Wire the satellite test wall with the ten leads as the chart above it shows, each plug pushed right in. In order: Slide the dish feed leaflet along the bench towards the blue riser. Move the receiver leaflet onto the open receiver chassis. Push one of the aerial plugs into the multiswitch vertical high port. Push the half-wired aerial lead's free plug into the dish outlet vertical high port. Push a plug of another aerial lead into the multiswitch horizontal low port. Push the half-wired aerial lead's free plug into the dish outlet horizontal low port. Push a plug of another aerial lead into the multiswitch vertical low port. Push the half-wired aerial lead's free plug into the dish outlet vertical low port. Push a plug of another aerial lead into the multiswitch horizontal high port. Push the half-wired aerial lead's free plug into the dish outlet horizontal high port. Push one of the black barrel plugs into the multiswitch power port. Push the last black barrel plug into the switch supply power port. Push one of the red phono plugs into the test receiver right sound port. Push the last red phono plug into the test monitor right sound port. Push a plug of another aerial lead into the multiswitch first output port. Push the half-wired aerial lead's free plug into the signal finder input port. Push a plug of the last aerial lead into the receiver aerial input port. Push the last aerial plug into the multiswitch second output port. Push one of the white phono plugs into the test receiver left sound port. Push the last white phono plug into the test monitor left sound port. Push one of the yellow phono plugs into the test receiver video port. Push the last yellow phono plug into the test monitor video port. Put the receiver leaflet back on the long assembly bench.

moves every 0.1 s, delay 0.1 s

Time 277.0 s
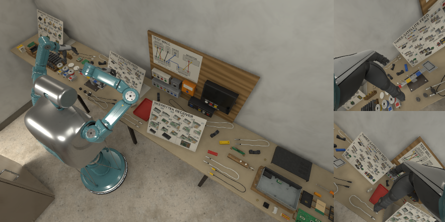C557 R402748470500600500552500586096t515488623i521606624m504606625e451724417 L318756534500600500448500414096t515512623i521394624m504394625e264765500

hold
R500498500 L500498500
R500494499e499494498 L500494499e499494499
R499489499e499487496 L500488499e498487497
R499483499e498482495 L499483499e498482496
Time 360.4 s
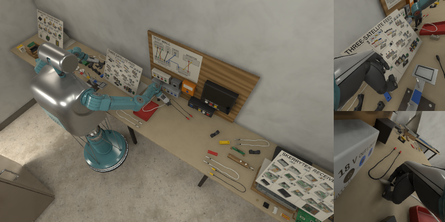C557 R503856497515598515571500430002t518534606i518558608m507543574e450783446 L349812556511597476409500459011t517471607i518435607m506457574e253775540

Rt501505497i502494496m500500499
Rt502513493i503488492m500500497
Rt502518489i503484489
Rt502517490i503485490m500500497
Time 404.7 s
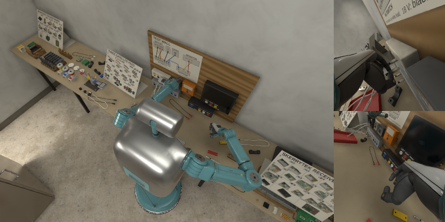C557 R581811403474596500502500600011t518529607i517566608m507543574e612760308 L494816519497594534582521448000t518464606i519444608m507455563e463790441

Li501508495
hold
hold
L501500502
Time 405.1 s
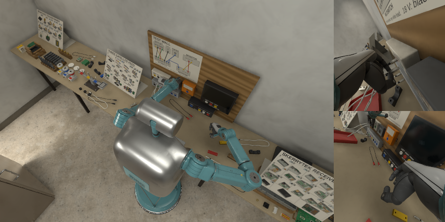C557 R581811403474596501502500600011t518529607i517566608m507543574e612760308 L494816519498594534583521448000t518464606i519444608m507455563e463790441

L502500503
L502500504
L502500504
L503500504
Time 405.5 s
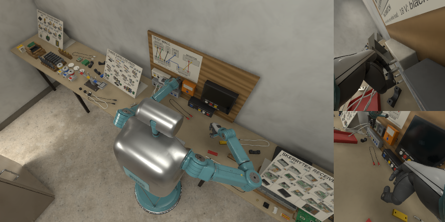C557 R581811403474596500502500600011t518529607i517566608m507543574e612760308 L495816521498594534583521448000t518464606i519444608m507455563e464789442

L503500504
L504499504
L505499504t501490495i502510493
Lt502488494i503512492
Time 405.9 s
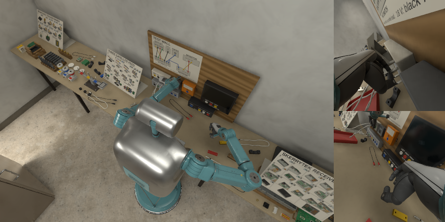C557 R581811403474596501502500600011t518529607i517566608m507543574e612760308 L496816522498594534583521448000t517464606i519444608m507455563e466787442

L503499502t502487493i503514491
Lt503485492i503515489
Lt503483491i504517488
Lt504483490i504517487
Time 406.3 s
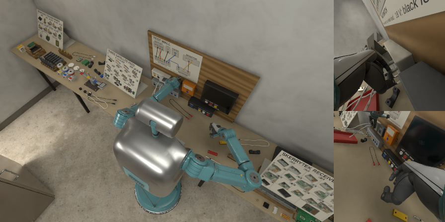C557 R581811403474596501502500600011t518529607i517566608m507543574e612760308 L496816522498594534583521448000t516464605i519444608m507455563e466787442

hold
L503499502500501500500
L503499503500502500500
L504499505
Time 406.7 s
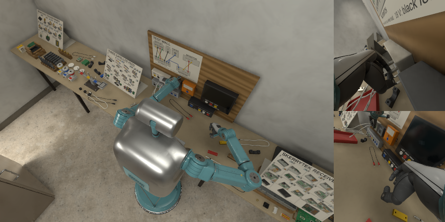C557 R581811403474596501502500600011t518529607i517566608m507543574e612760308 L496816522498594534582521447000t516464605i519444608m507455563e466787442

L505499505
L506498506
L507498506
L507497506
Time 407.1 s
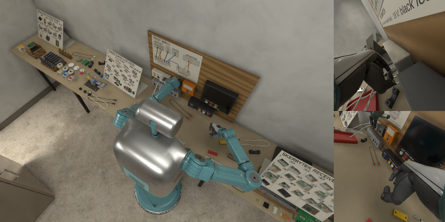C557 R581811402474596501502500600011t518529607i517566608m507543574e612760308 L496816523498594534582521447000t516463605i519444608m507455563e466786442

L506497503
L505497502
L504498503
hold
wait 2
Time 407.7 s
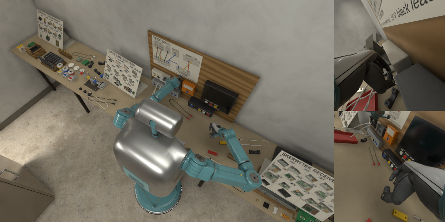C557 R581811402474596501502500600011t518529607i517566608m507543574e612760308 L497816524498594534582521447000t516463605i519444608m507455563e467786443

L505499504
L505499505
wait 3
L503498503
L501499501t503487493i503514492
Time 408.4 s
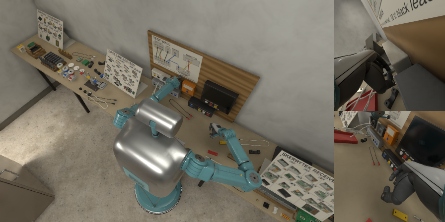C557 R581811402474596501502500600011t518529607i517566608m507543574e612760308 L497816524498594534582521447000t516463605i519444608m507455563e467785443

L499499500t501495498i501505498
L498499498t500501500i500499500
Lt500501500
L499499499t500502500i500498499
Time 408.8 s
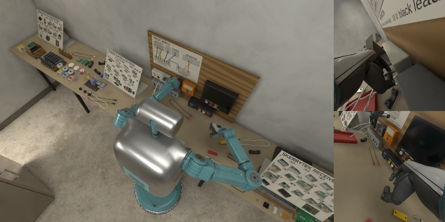C557 R581811403474596501502500600011t518529607i517566608m507543574e612760308 L497815523499594534582521447000t516464606i518443608m507455563e466787442

L498496497t500502499i500498499
L497492493t499506500i499493499m500500502
L494489486500502500500t500506501i499494500m500501506
L489486479500504500500t501504501m500502507
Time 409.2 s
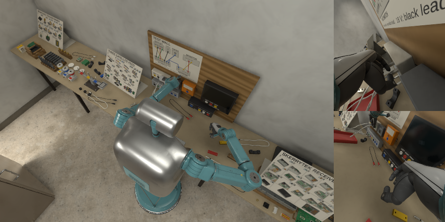C557 R581811403474596501502500600011t518529607i517566608m507543574e612760308 L496814522498594534582521447005t516467605i518440607m507455563e465788442

L482486470500506500500m500501507e469520491
L477489463499509500500t502500500m499500506e465525484
L477494458499513499500e469531471
L481499457499517498500e475534459
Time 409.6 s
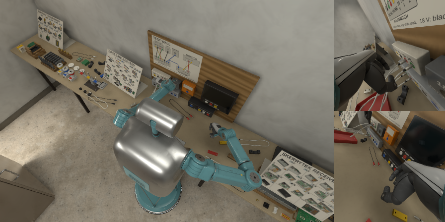C557 R581811403474596501502500600011t518529607i517566608m507543574e612760308 L489808510502594534577521439010t517471606i518435607m507457572e453796437

L489506459499523496500m500500501e473531455
L497514462497529494500
L503518464496532492500
L506520464495533492500
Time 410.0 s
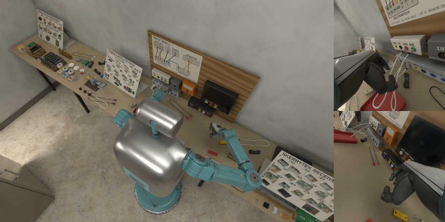C557 R581811403474596501502500600011t518529607i517566608m507543574e612760308 L485810492519594529553515416011t518471606i518435608m506457574e440809420

L508521463494534492500
L508522463493534492500e452495480
L508521465492533493500e456491488
L507518468492530495500e465489494
